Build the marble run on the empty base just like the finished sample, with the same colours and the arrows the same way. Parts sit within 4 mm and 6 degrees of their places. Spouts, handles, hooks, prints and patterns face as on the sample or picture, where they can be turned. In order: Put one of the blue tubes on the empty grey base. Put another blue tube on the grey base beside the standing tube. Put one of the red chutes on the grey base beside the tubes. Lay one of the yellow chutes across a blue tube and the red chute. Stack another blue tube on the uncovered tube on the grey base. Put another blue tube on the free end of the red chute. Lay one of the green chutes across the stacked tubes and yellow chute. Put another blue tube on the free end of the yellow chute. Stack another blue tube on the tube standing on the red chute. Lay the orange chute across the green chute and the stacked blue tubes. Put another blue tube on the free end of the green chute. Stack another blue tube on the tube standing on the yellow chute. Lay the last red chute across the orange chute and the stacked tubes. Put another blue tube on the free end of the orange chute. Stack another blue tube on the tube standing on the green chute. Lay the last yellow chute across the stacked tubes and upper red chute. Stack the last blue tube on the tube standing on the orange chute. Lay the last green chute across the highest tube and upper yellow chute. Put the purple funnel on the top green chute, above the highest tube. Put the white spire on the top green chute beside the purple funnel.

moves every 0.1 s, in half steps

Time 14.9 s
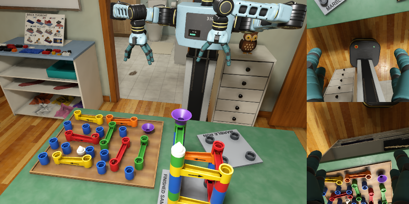C534 R483599497500600500594500467112t519434631i519566631m481566631r481434631e452555566 L569588469500600500405500533112t519566631i519434631m481434631r481566631e645544478

R501498502 L501500502
Rt500498499i500503499m500503499r500497499
Rt500490495i500511495m500511495r500489495
Rt500480489i500520489m500520489r500480489
Rt500476484i500524484m500524484r500476484 L504498503
Rt500481486i500520485m500520485r500480485
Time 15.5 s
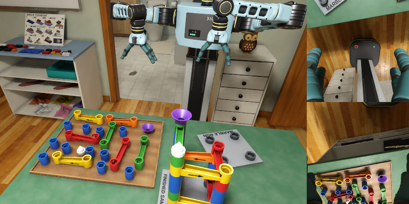C534 R483599497500600500594500467112t519413619i519586620m481586620r481414620e452555566 L569588469500600500405500533112t519566631i519434631m481434631r481566631e645544478

hold
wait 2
Rt500500499i500499500m500499500r500501500
R497502504500502500500t500513509i500487509m500487509r500513509
R490506507500504500500t500513508i500487508m500487508r500513508
R475512513500506500500t500513508i500487508m500487508r500513508
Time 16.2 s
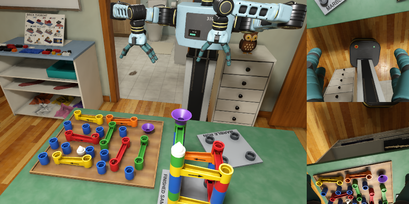C534 R483600497500600500594500466112t519417621i519584620m481584620r481416620e452556566 L569588469500600500405500533112t519566631i519434631m481434631r481566631e645544478

R462518517500510500500t500510506i500489506m500489506r500511506
R445524524500514500500t500513508i500489507m500489507r500511507
R432530530500516500500t500511506i500488507m500488507r500512507
R419536535499520503500t500511504i500489505m500489505r500511505
R412540538499522503500t500511502i500489503m500489503r500511503
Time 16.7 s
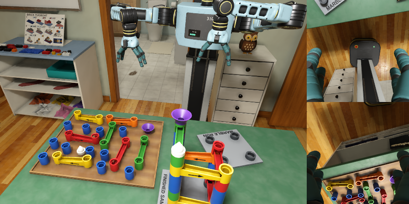C534 R471605502501600500591499458112t519434630i519568629m481568629r481432630e450559575 L569588469500600500405500533112t519566631i519434631m481434631r481566631e645544478

R406542541501524502500t500514501i500490502m500490502r500510502
R404542540500524500500t500513500i500486501m500486501r500514501
R404544540500524500500t500511500i500487500m500487500r500513500
R404544540499524503500t500511500i500488500m500488500r500512500
R405544542501524502500t500512500i500489500m500489500r500511500
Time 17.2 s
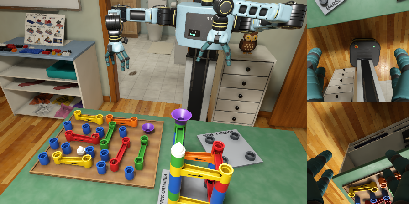C534 R452614509501600500582499443082t519453631i519551631m481551631r481449631e450563586 L569588469500600500405500533112t519566631i519434631m481434631r481566631e645544478

R405542542501524502500t500511500i500488500m500488500r500512500
R405542542501524502500t500511500i500488500m500488500r500512500 L503500501
R404542540499524503500t500512500i500489500m500489500r500511500
R404544540499524503500t500512500i500488500m500488500r500512500
R404542540499524503500t500512500i500488500m500488500r500512500
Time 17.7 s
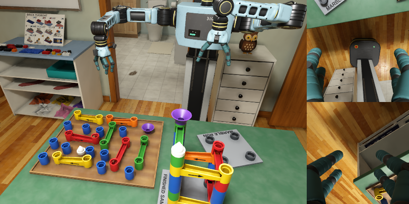C534 R432623517501600500572500431048t519471631i519535631m481535631r481465631e451565592 L569588469500600500405500533112t519566631i519434631m481434631r481566631e645544478

R406542539501524502500t500506500i500488500m500488500r500512500
R406542539499524503500t500502500i500498500m500498500r500502500
R407542538499524503500t500510498i500487497m500487497r500513497
R412540538499522503500t500501500i500496500m500496500r500504500
R418536533501520502500t500507498i500488497m500488497r500512497
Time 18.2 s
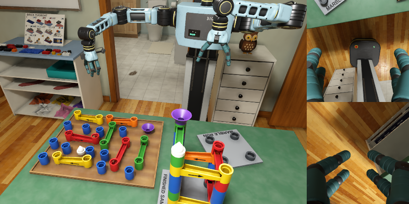C534 R413632525501600500559500420023t519482631i519521630m481521630r481479630e450566591 L569588469500600500405500533112t519566631i519434631m481434631r481566631e645544478

R424534532501520502500t500496501i500501501m500501501r500499501
R433530527499518503500
R440526524499516503500t500496501e495502469
R450522521498512501500e494500467
R455518518501512502500
